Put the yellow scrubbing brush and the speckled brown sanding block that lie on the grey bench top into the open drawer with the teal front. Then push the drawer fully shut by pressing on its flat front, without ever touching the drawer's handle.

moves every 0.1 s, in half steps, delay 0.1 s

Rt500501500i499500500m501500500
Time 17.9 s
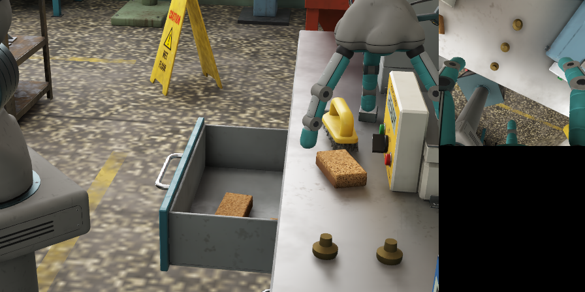C524 R558598485505600494488494401185t500394679i591553679m409553679e450513511

R501502510500498500500t500512500i490494500m510494500
R500504526499496497500
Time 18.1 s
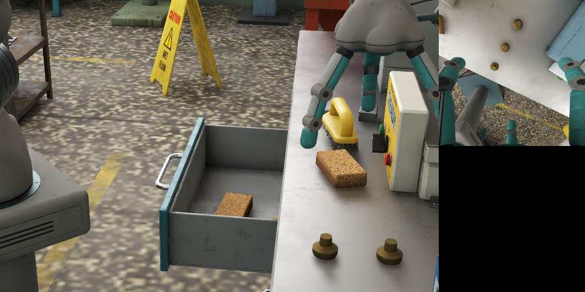C524 R558598486505600494488494401185t500395679i590552679m410552679e450513511

R499508551497492493500t500510499i491495499m509495499
R498512574496488491500t500507499i491495499m509495499
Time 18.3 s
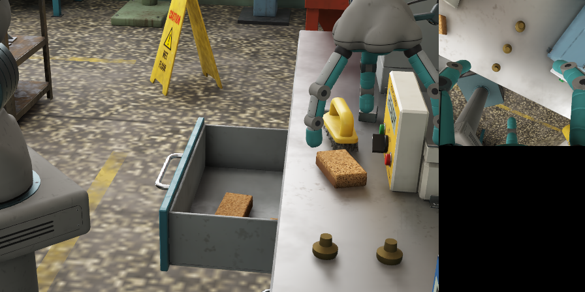C524 R558599489507600493490494401169t500406679i582547679m418547679e449513512

R499518592497486489500t500506500i490494500m510494500
R499518600499486487500t500506500i490494500m510494500
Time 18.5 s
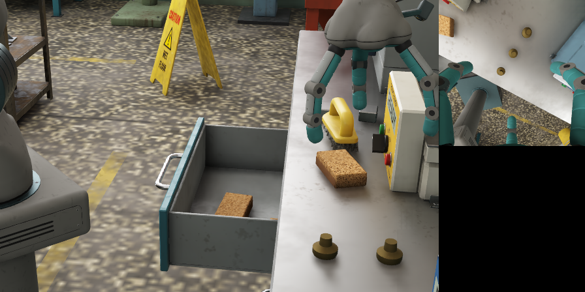C524 R558601498511599492495493400158t500410679i576544679m424544679e446512514

R497518602497484486500t500506500i489494500m511494500
R497518602497484486500t500507500i490494500m510494500
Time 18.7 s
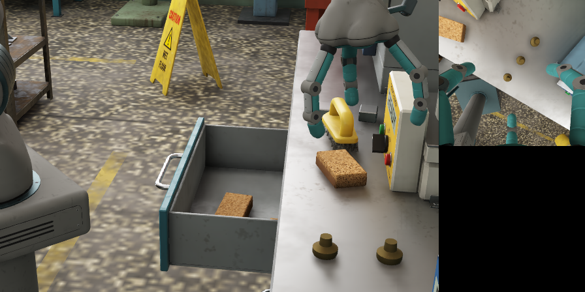C524 R558603510516598492500492400146t500414679i570540679m430540679e443511517

R499518603499484487500t500508500i496497500m504497500
R499518603499484487500t500509500i496497500m504497500
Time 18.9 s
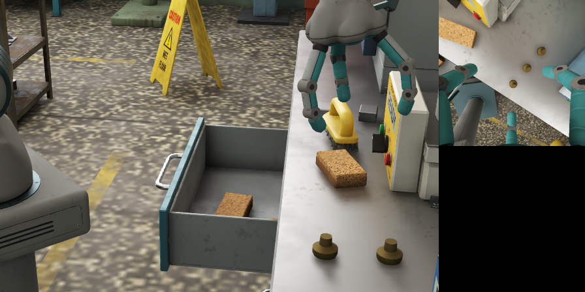C524 R558605521521597491506490401133t500418679i564537679m436537679e439510519

R499518603499484487500t500509500i497498500m503498500
R499518603499484487500t500498500i498499500m502499500
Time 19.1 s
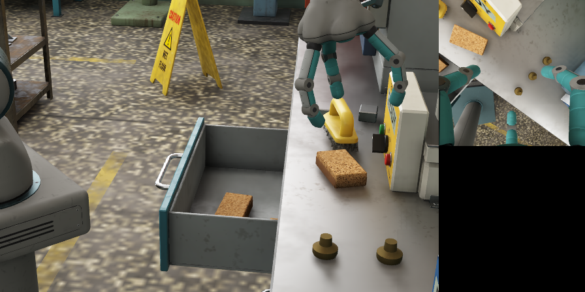C524 R558607533526596492511488401127t500424679i563536679m437536679e437510521

R499520600499482487500t500506500i486492499m514492499
R499518600499482487500t500503500i499500500m501500500
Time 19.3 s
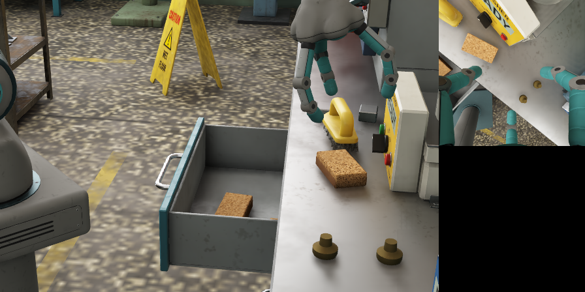C524 R558609544531595492517486402125t500424679i561535679m439535679e436510523

R497520602497484489500t500505500
R499520603496484488500
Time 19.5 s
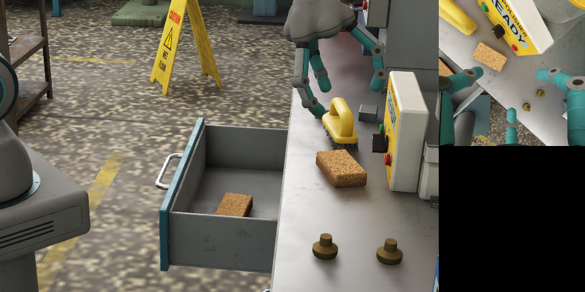C524 R558611555536593493522484404114t500429679i556532679m444532679e436511525

R500518602497484486500t500501500
R500518602500484486500
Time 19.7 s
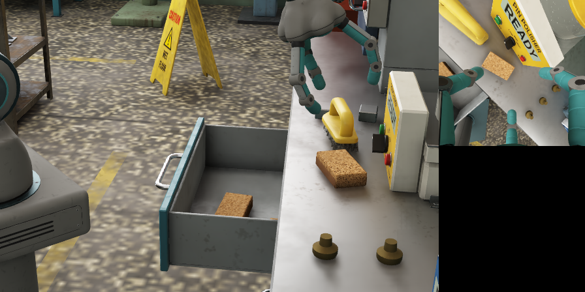C524 R558613567540591493527481406120t500430679i560535679m440535679e437512529

R500520602499484487500
R500522602499482487500
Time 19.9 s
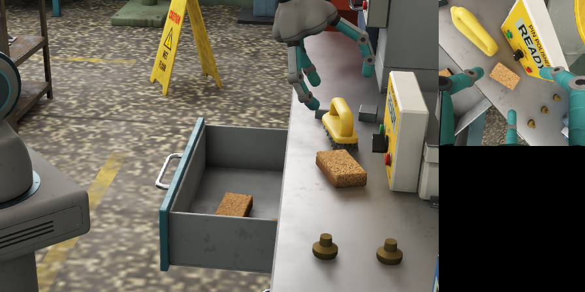C524 R558615578545589495532479407120t500430679i560535679m440535679e437513532

R500524602499482487500
R501526600499484487500
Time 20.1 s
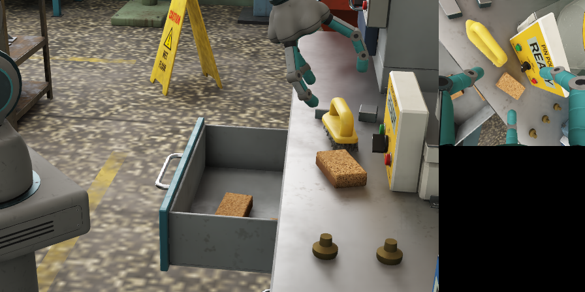C524 R558617590550587497537476410120t500430679i560535679m440535679e438515536

R504528595499486490500
R509532588500490493500
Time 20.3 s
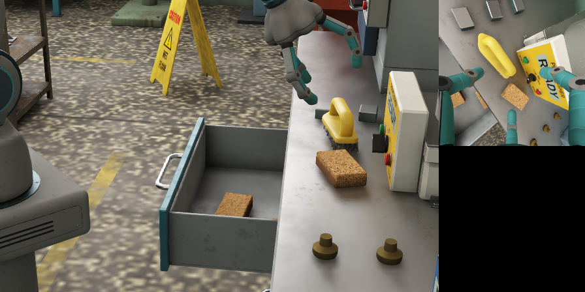C524 R558620601553585499540474412120t500430679i560535679m440535679e440517541

R514534565500494496500
R515534533
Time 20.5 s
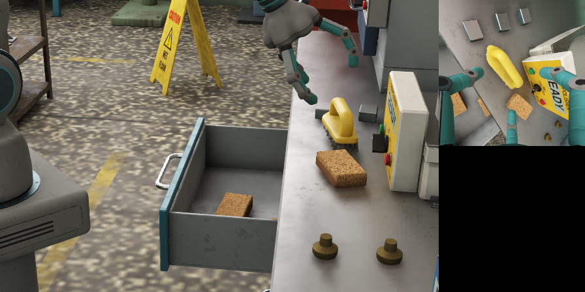C524 R559624610555584500542472414120t500430679i560535679m440535679e443521546

R513522510501498498500
hold
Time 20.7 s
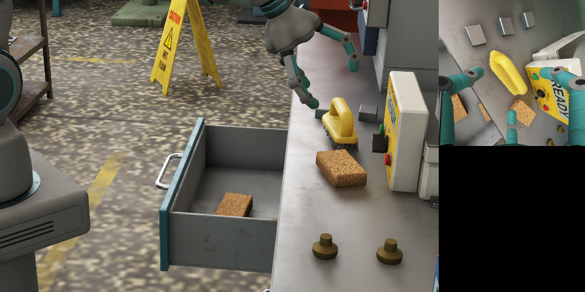C524 R560628613555583500543472414120t500430679i560535679m440535679e445524549

hold
hold
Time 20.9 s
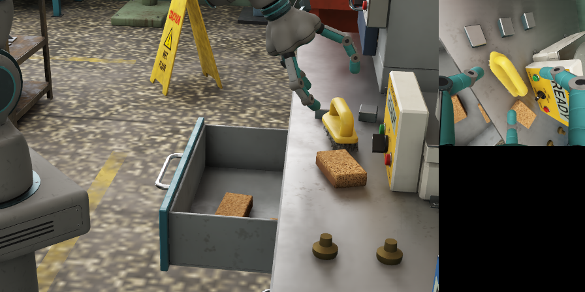C524 R561628613556583501543472414120t500430679i560535679m440535679e446524550

hold
R506510499t500507500i494496500m506496500
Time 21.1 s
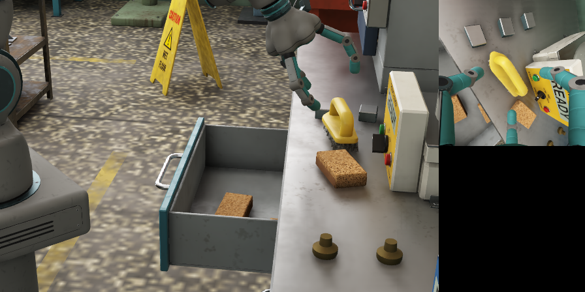C524 R561628613556583501543472414120t500430679i560535679m440535679e445524549

R513522499t500512500i490494500m510494500
R523538498t500512500i490494500m510494500
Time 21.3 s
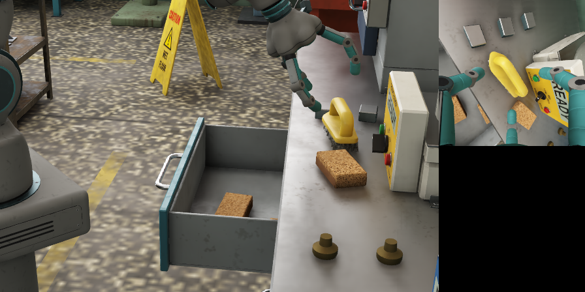C524 R562629613556583501543472414113t500434679i557533679m443533679e446524550

R529546499501498498500t500512500i490494500m510494500
R526548500t500512500i490494500m510494500
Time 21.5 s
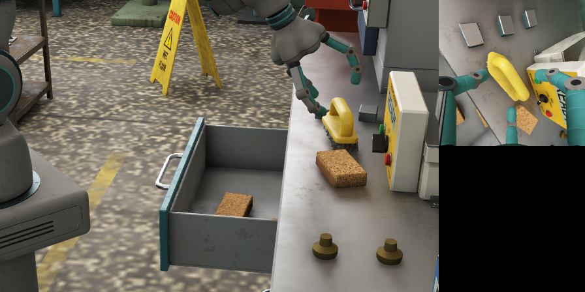C524 R564634612555583501543472414098t500442679i551529679m449529679e448527551

R522540499t500512500i490494500m510494500
R516530501t500512500i489494500m511494500
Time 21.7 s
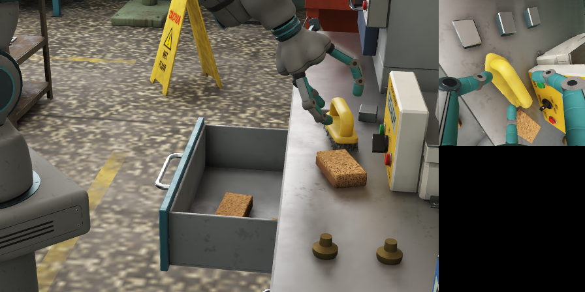C524 R567639612556583501544472414083t500450679i545526679m455526679e451530553

R510520499t500512500i489494500m511494500
R506508499t500512500i489494500m511494500
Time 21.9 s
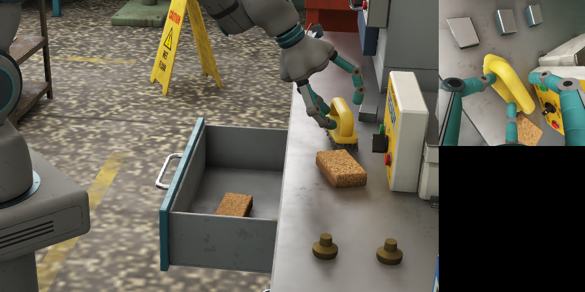C524 R569642613556583502544472414068t500457679i539522679m461522679e453532554

Rt500512500i489494500m511494500
Rt500512500i489494500m511494500
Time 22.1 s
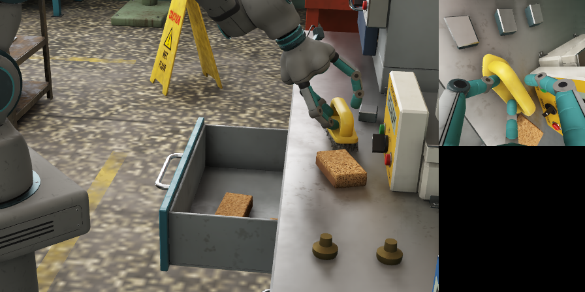C524 R569643612556583502544472414053t500465679i532519679m468519679e454533554

Rt500512500i489494500m511494500
Rt500508500i489494500m511494500
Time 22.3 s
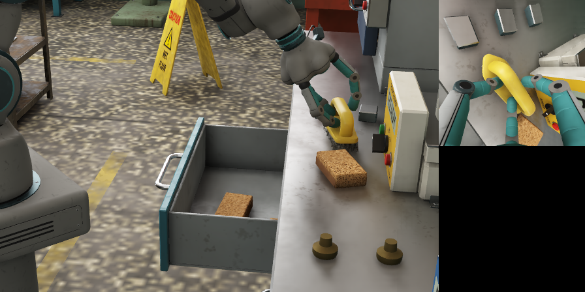C524 R569643612556583502544472414039t500473679i526515679m474515679e454533554

Rt500506500i501500500m505497500
R497490501t500501500i500500499m502498499
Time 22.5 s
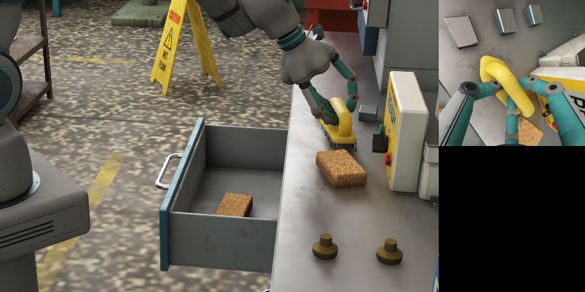C524 R569643612556583502544472414026t500478679i520512680m481511680e454533554

R497478501t500503498i495497497m503498497
R493464503t500504498i492495497m505497497
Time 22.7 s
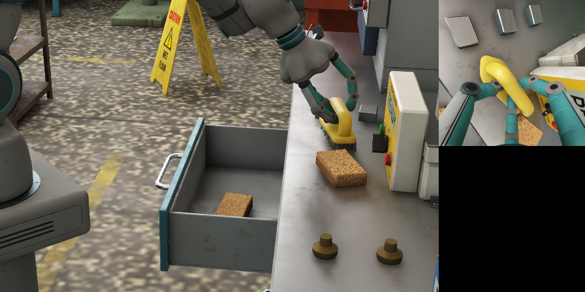C524 R569642612556583502544472414026t500479679i522513679m482510679e453532554

R487458501i493496498m504498499
R487462501m504499499
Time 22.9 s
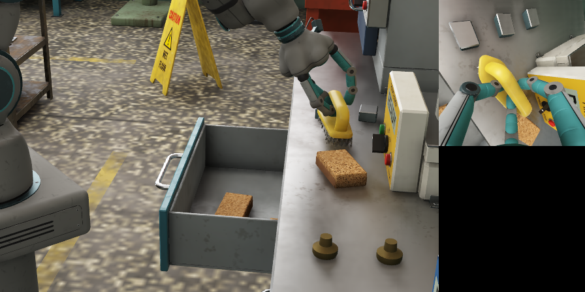C524 R568637613556583502544472414022t500481678i520512679m483509677e452531553

R490474501t500503499i494496497
R494486501i493495497m504500498
